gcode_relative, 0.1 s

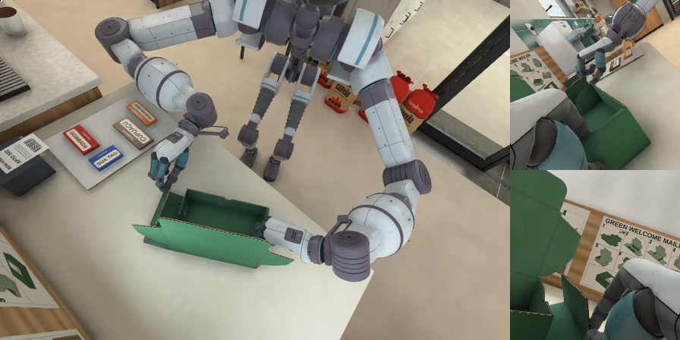R 765 -203 61, 64 4 -77, 74 -33 59, 0, tips 22 48 149, 26 67 150, 9 54 84. L 795 116 43, 2 -31 -95, 1 95 -31, 0, tips 23 -44 152, 24 -70 154, 9 -57 77. Base. Camera 1017 53 740, -52 -4 -85, -33 93 16

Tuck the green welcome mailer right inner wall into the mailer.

T1 G91 G1 X-0.5 Y8.6 Z3.9 A0.0 B0.3 C-1.3 S0.0
T2 G91 G1 X0.0 Y0.0 Z0.0 A0.0 B0.0 C0.0 S0.2
